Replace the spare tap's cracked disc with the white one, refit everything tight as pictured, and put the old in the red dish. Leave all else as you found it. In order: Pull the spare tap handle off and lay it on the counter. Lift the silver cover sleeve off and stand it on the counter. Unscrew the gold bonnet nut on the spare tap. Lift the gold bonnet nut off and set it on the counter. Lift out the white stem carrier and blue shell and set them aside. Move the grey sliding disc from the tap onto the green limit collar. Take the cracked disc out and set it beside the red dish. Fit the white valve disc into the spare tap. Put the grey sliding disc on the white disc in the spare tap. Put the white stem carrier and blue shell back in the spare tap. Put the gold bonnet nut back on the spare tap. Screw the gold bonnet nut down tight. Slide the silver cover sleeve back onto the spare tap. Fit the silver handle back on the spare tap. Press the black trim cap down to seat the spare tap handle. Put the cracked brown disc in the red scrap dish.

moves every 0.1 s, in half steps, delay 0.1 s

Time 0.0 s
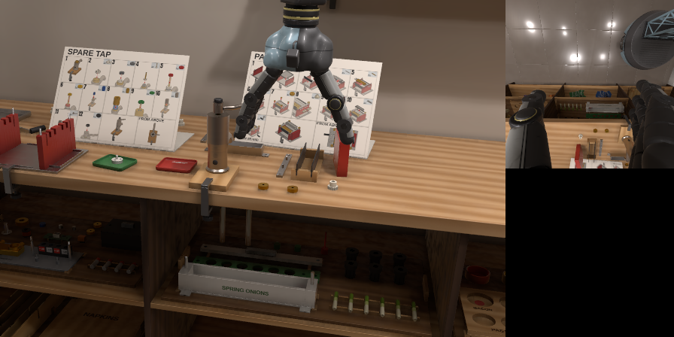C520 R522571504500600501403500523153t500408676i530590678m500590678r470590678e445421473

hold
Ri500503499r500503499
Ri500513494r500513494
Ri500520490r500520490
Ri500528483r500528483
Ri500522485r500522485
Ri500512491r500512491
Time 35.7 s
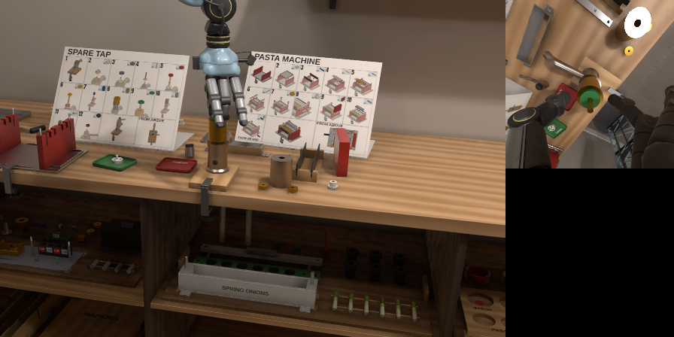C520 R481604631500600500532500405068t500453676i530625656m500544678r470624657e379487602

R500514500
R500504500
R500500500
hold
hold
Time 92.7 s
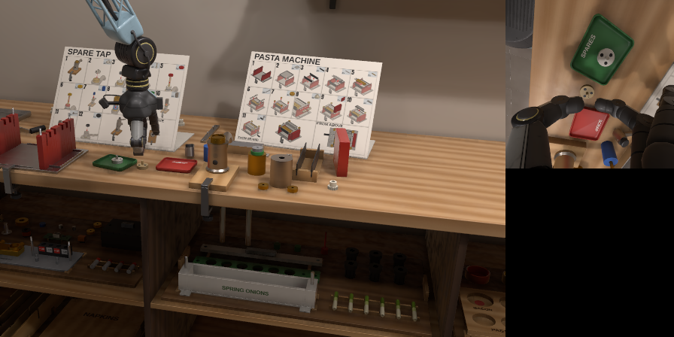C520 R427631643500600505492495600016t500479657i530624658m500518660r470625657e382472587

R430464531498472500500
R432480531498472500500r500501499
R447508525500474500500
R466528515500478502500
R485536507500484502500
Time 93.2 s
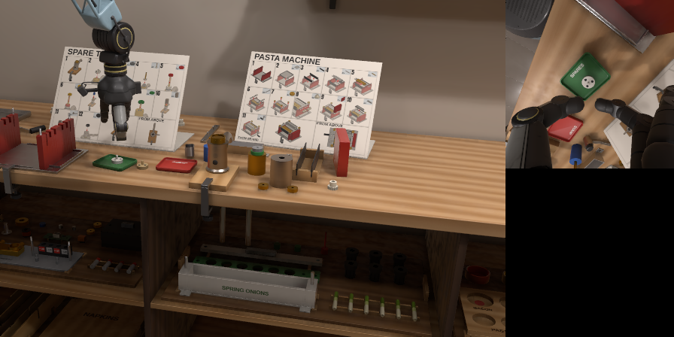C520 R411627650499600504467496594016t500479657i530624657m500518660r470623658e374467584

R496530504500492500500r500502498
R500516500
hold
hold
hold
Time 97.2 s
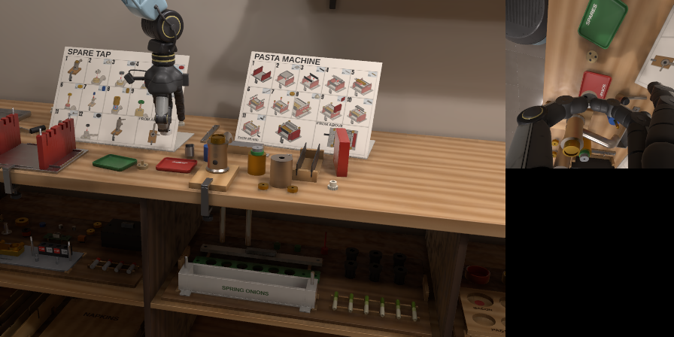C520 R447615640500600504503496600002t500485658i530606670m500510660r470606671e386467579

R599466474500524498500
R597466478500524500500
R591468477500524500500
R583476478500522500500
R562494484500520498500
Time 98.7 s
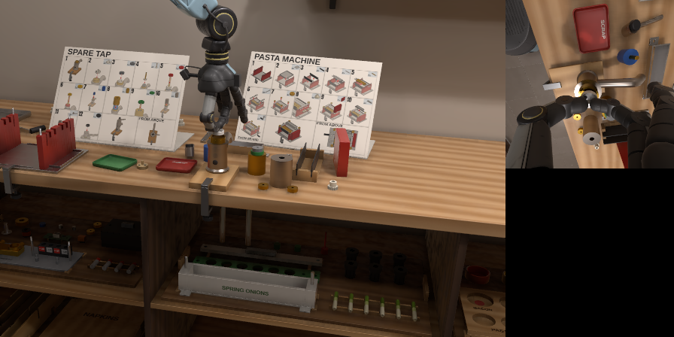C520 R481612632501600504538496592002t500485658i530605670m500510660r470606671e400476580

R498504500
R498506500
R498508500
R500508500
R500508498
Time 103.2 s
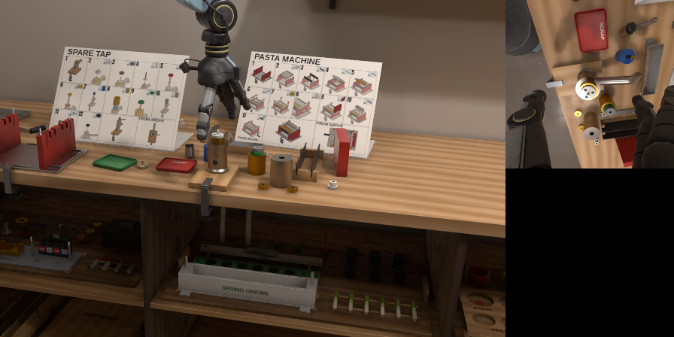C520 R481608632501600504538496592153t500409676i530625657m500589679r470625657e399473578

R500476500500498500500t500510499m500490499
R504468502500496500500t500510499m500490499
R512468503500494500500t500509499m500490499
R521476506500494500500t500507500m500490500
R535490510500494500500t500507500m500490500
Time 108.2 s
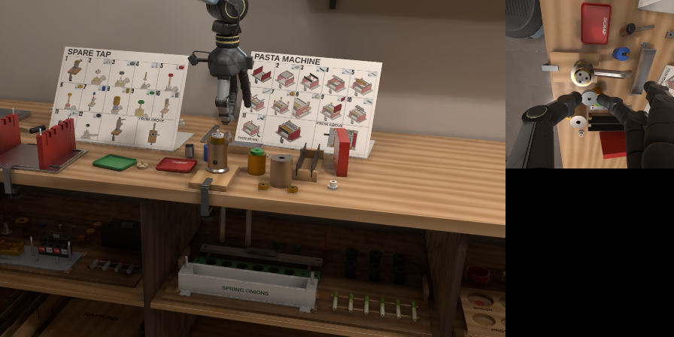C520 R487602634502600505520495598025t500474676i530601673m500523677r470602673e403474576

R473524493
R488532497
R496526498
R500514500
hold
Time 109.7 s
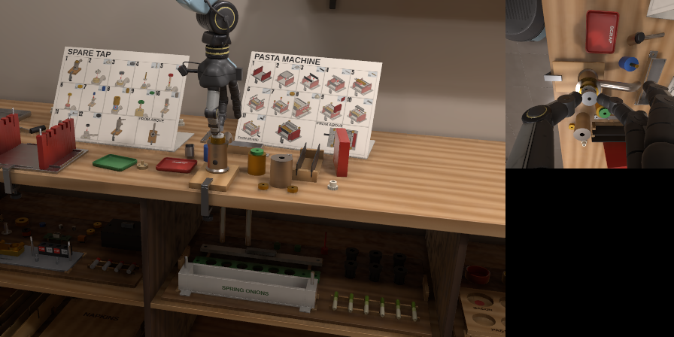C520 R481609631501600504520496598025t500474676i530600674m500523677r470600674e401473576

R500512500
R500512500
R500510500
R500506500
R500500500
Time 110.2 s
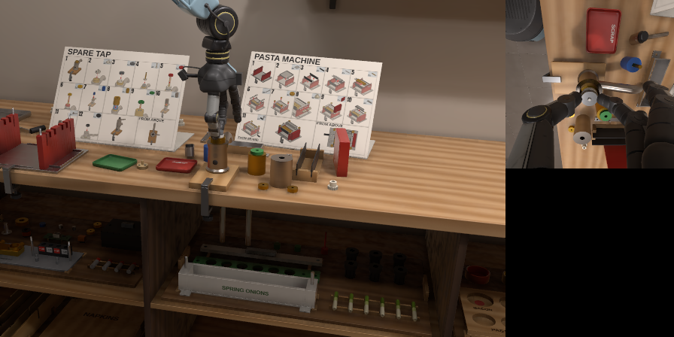C520 R481612631501600504520496598025t500474676i530600674m500523677r470600674e402475577

hold
hold
hold
R500500500
hold
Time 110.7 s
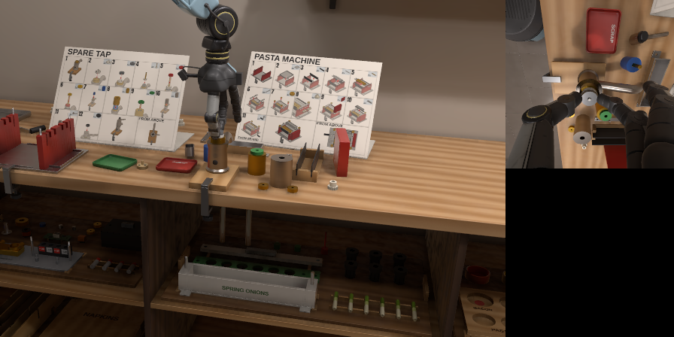C520 R481612631501600504520496598025t500474676i530600674m500523677r470600674e402475577

Rt500504499m500494499
Rt500501500m500498500
R500500500500498500500t500499500m500501500
hold
R500500500500500500500t500499500
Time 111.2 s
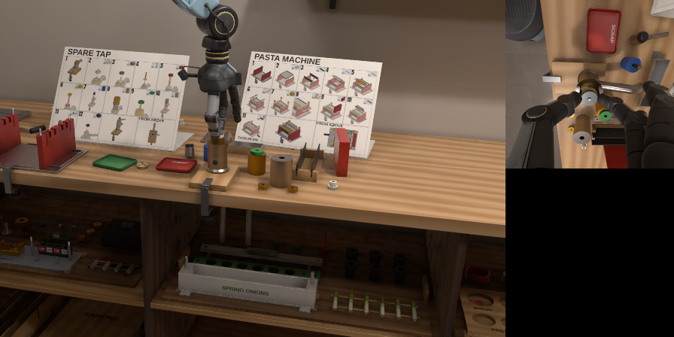C520 R481611631501600504520496598027t500473676i530600674m500524678r470600674e402475577

R500500500500502500500t500499500m500501500
Rt500497500m500502500
Rt500495500m500505500
Ri500506497m500504500r500506497
R500492500i500515491m500503500r500514491
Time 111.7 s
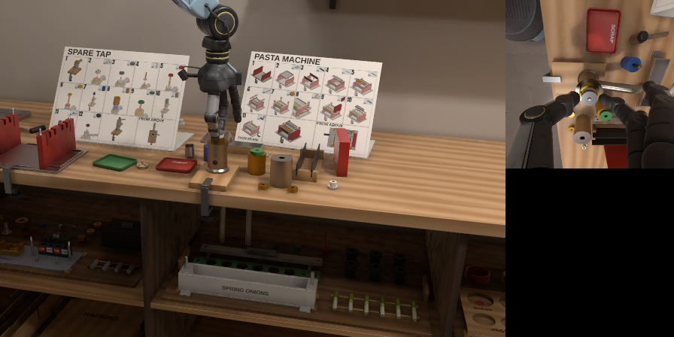C520 R481612631501600504520496598034t500470676i530600674m500527678r470600674e402475577

R500480500i500516490m500502500r500516490
R498464504502500500500i500516489r500515489
R497452510i500511491r500511492
R493464527502500500500i500508494r500508494
R489486549i500503497
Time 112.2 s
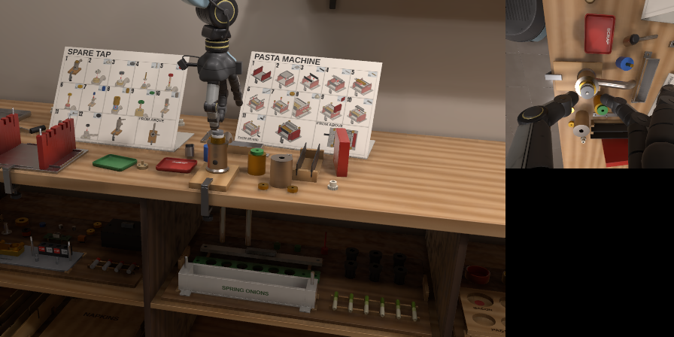C520 R481603633501600505520495598039t500468676i530621660m500530678r470621660e400472575

R482510573502500500500i500504496r500502498
R479522588
R478530592504500498500
R479532588r500503497
R483540567504500498500
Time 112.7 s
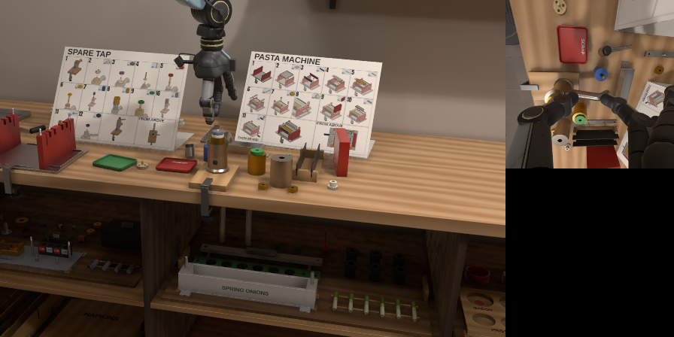C520 R476608653501600507521493598039t500468676i530625657m500530678r470622659e399478583

R490552543
R496548520
R499534506
R500516500
R500506498502500500500
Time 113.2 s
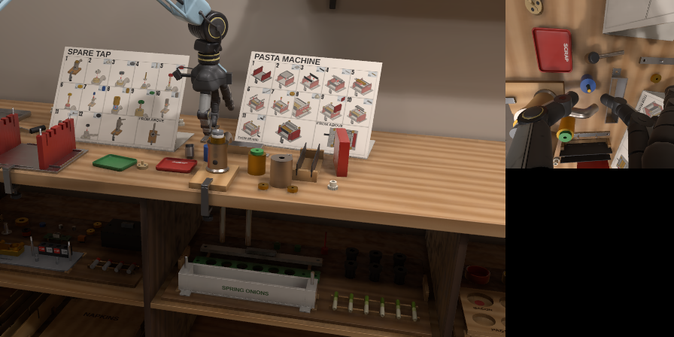C520 R474618662502600508521492598039t500468676i530625657m500530678r470622659e401486591

R500500500
hold
hold
hold
hold
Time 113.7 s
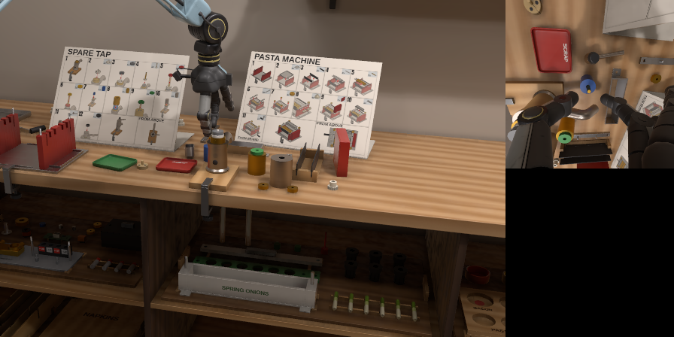C520 R474618662501600509520491597039t500468676i530625657m500530678r470622659e401487590

R500504500t500503500m500498500r500503497
R500512500t500506500m500496500
R500522500m500496500
R500528502t500506500m500496500r500503497
R498530502t500506500m500496500
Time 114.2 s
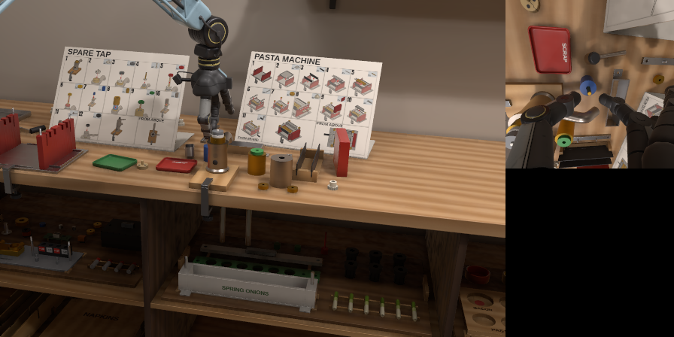C520 R474622662501600509521491597030t500473676i530625657m500526678r470621660e402488591

R498530502t500505500m500496500
R500524502t500505500m500496500
R500514502t500505500m500496500
R500506500t500505500m500496500
Rt500505500m500496500
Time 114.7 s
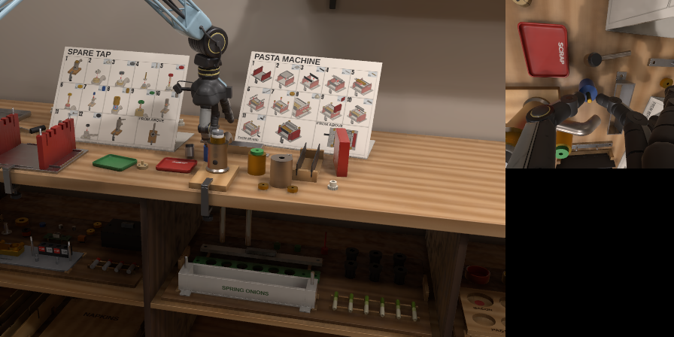C520 R474628662501600509521491597019t500479676i530625657m500521678r470621660e403491593

Rt500505500m500496500
Rt500505500m500496500
Rt500505500m500496500
Rt500505500m500496500
Rt500502499m500498499
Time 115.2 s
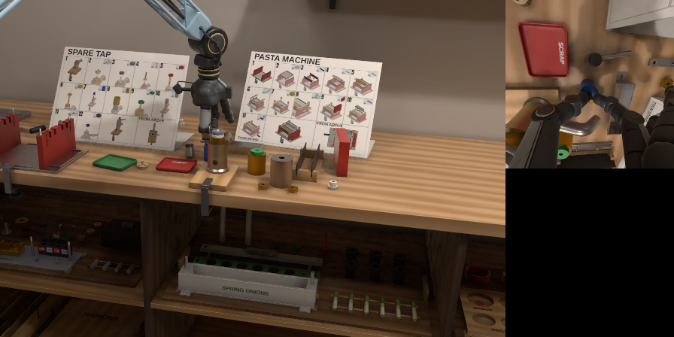C520 R474628662501600509521491597007t500486676i530625657m500516678r470621660e403491593

Rt500505497i500496504m500491496r500501499
Rt500509495i500493506m500484493r500497502
Rt500511495i500493506m500483493r500494505
Ri500492506r500493505
R500498500i500492506r500495504
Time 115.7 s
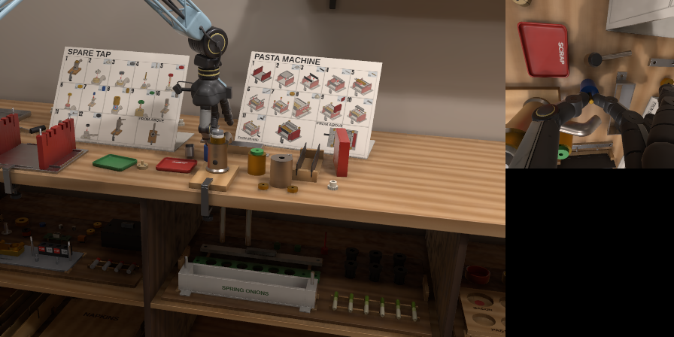C520 R474628662501600509521491597004t500487675i530618662m500514677r470614666e403491593

R500490500i500492506r500496503
R500478500i500492505r500494504
R498458500i500492505r500497502e483478492
R500438498i500492505e479470488
R501418492i500492505r500499501
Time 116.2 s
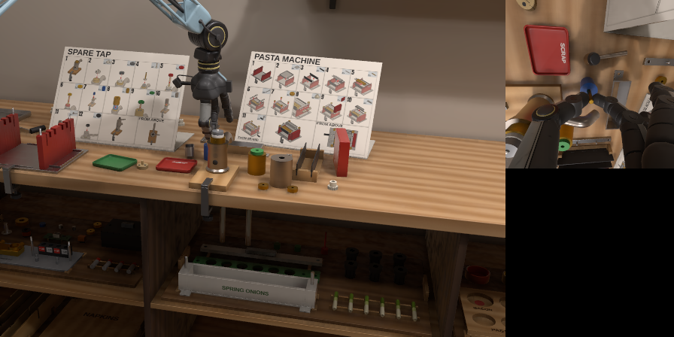C520 R474622662502600509521491597004t500487675i530606671m500514677r470607671e402489592

R506408481500500500500
R507404469r500499500
R508408459
R512416447
R515424435
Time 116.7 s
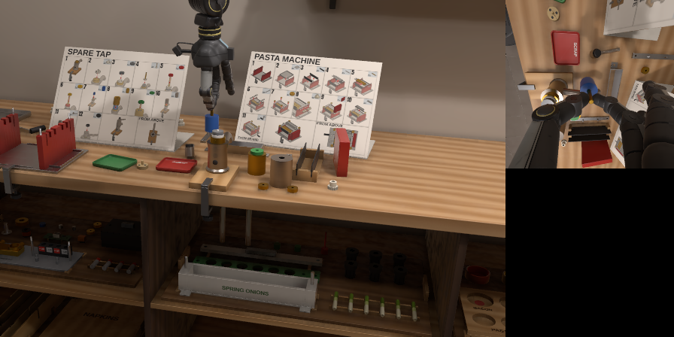C520 R475598655502600510520490597004t500487675i530600675m500514677r470602674e397476583

R518436425
R518446421
R515464429
R514480439
R510508459
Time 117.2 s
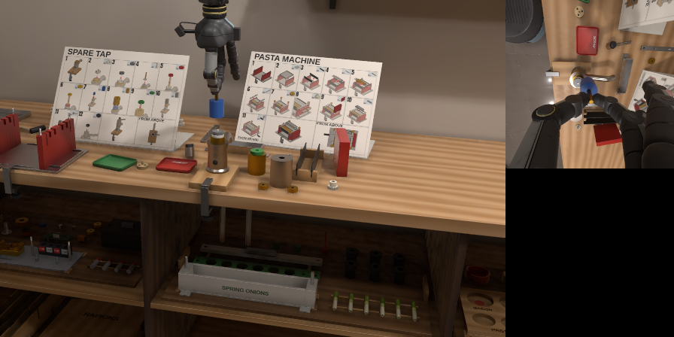C520 R480584636502600510520490597004t500487675i530599675m500514677r470601675e394464569

R507528475
R501534488
R500526496
R500512500
hold
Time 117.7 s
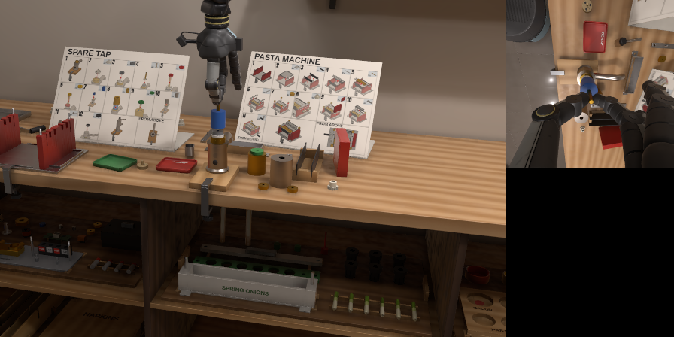C520 R481589631501600509520491597004t500487675i530599675m500514677r470601675e396464567

hold
hold
hold
R500502498
R498504496502500498500
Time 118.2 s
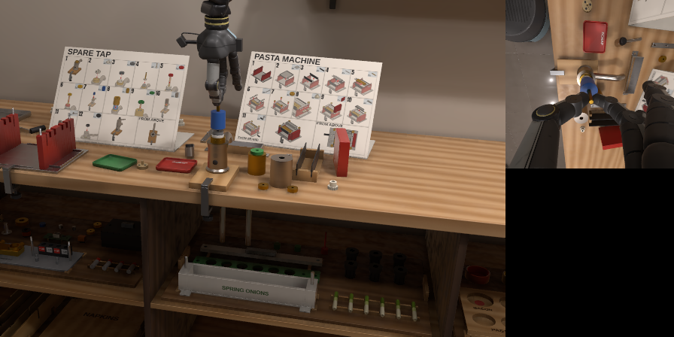C520 R481590631502600509520491597004t500487675i530599675m500514677r470601675e396465568

R498508496
R498508498
R500510500
R500512500
R500512500
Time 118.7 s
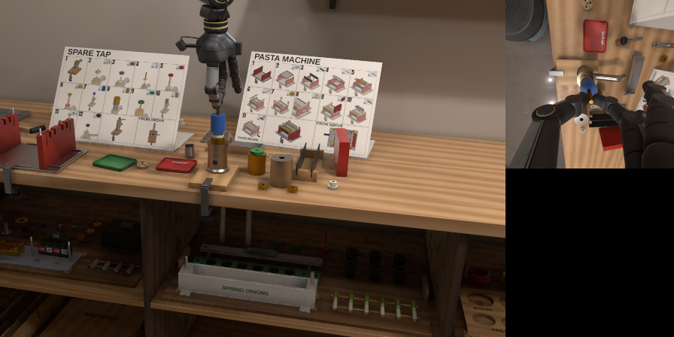C520 R481592631502599510520490597004t500487675i530599675m500514677r470601675e397465567

R498510500
R500510500
R500510500
R500510500
R500510500
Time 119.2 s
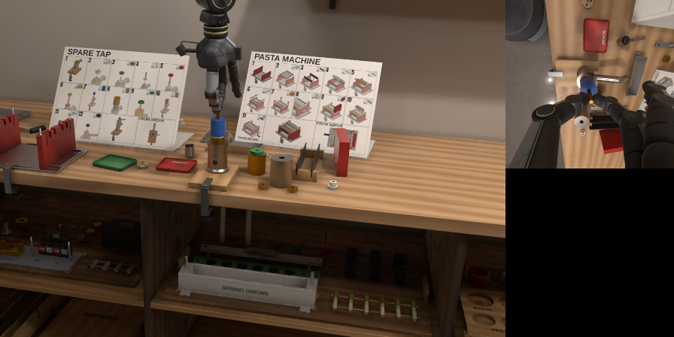C520 R481595631502599510520490597004t500487675i530599675m500514677r470601675e397466568

R500508500
hold
R500500500
hold
hold
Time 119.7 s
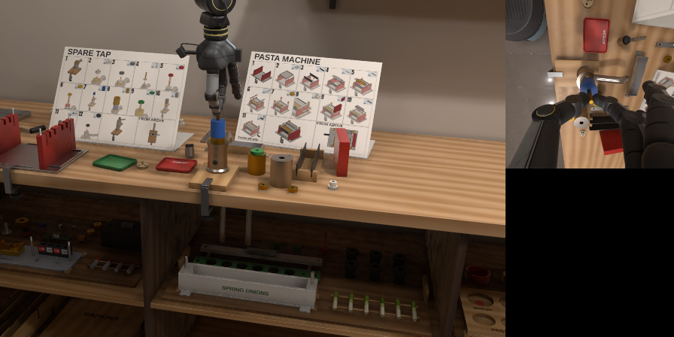C520 R481596631502599510520490597004t500487675i530599675m500514677r470601675e398466569

hold
hold
hold
R498500500500498500500t500506497m500490496r500504497
Rt500501500m500498500r500501500
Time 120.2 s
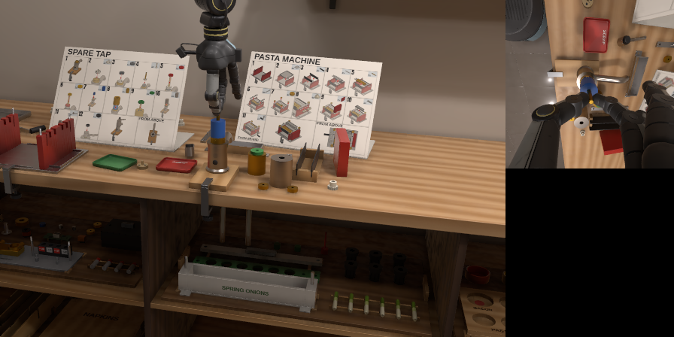C520 R481596631502599510520490597004t500487675i530599675m500514677r470601675e398466569

Rt500499500m500501500
R500500500500502500500
Rt500499500
Rt500499500m500501500r500499500
Rt500494500i500506497m500504500r500505497
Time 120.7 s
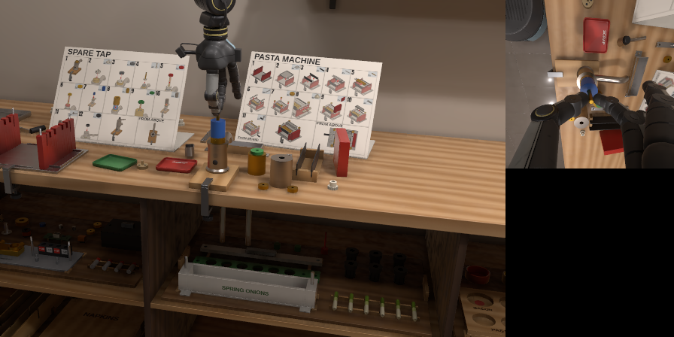C520 R481596631502599510520490597007t500486676i530599675m500516678r470601674e398466568

Rt500488500i500514491m500509500r500514491
Rt500486500i500518488m500512500r500518487
Rt500487500i500516488m500512500r500514490
Rt500488500i500512491m500512500r500509492
Rt500488500i500507494m500511500r500509493
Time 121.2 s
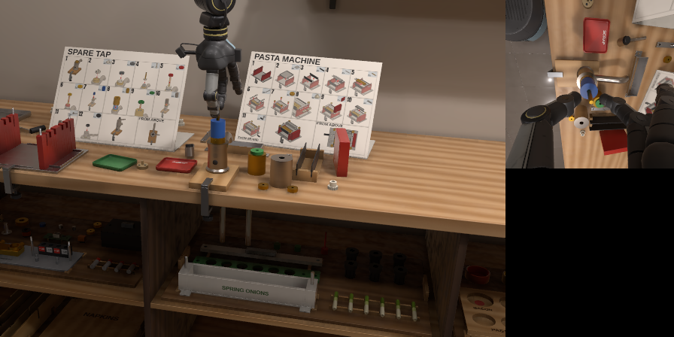C520 R481596631502599510520490597035t500471676i530618662m500529678r470615665e398466568

Rt500488500i500504496m500512500r500509492
Rt500488500i500502498m500512500r500507494
Rt500489500m500510500
Ri500501499m500505500r500504496
Rm500501500
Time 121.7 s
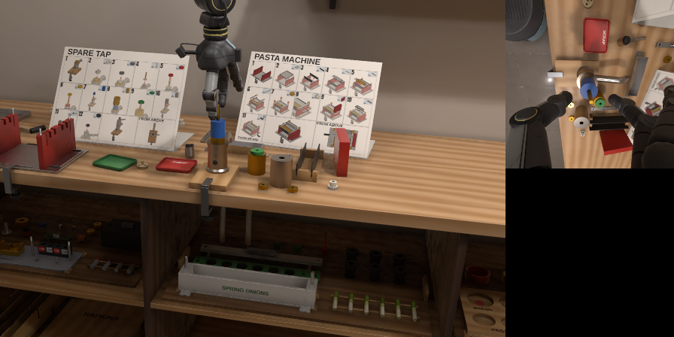C520 R481596631502599510520490597065t500457676i530624657m500544678r470622659e398466568

Rt500498500r500503497
R500490500r500503497
R500478500
R500460500
R502450500
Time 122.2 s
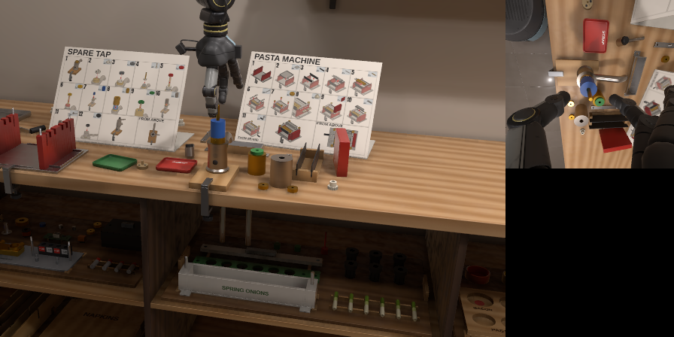C520 R481594631502599510520490597070t500453676i530624657m500546678r470621660e397465568

R506456503498500500500r500503497
R514472505496500502500
R525502509496500502500
R537530512496500502500r500503497
R549552515496500502500
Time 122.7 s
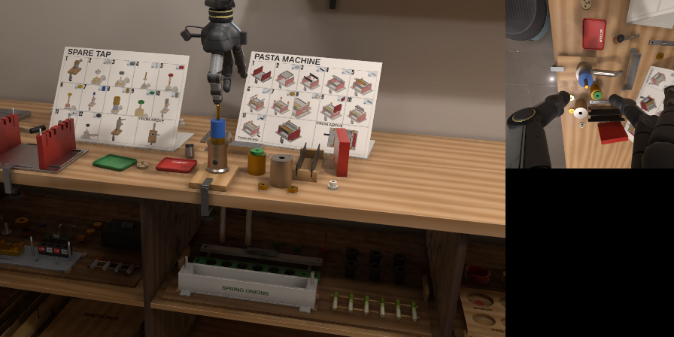C520 R484587632502600508520492598070t500453676i530624657m500546678r470620661e397465568

R558566520496500500500r500503497
R562574522496500500500r500503497
R562574522496500500500r500503497
R560576522496500500500r500507494
R556578520496500500500
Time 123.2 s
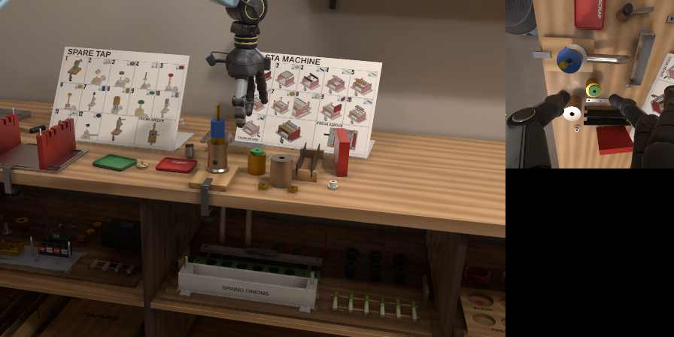C520 R498603637501600503520496598070t500453676i530624657m500546678r470617663e411482578

R539574514r500508493
R521566508498500500500r500503497
R508546503
R502530502
R498514500
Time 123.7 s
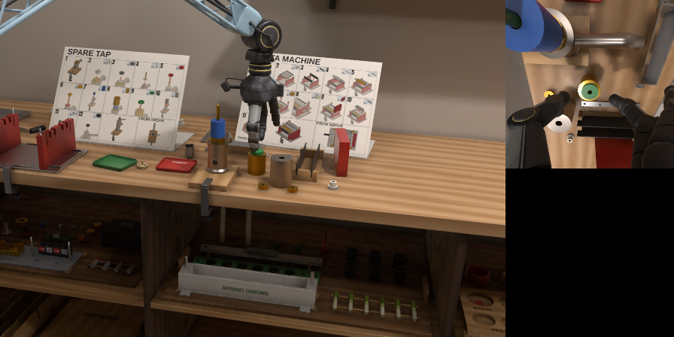C520 R508621640500600500520500598070t500453676i530624657m500546678r470624657e421499584

hold
hold
hold
hold
R500510500t500504500m500497500
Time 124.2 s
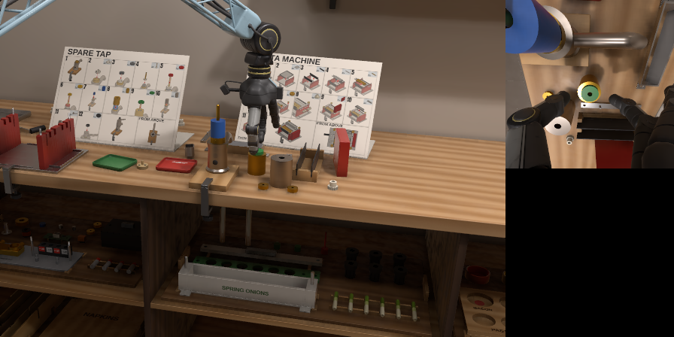C520 R507623640500600501520499598070t500453676i530624657m500546678r470625657e421499584

R502522500t500505500m500495500
R502536500t500505500
R500544502t500505500m500495500
R498540500t500505500m500495500
R500530500t500505500m500495500
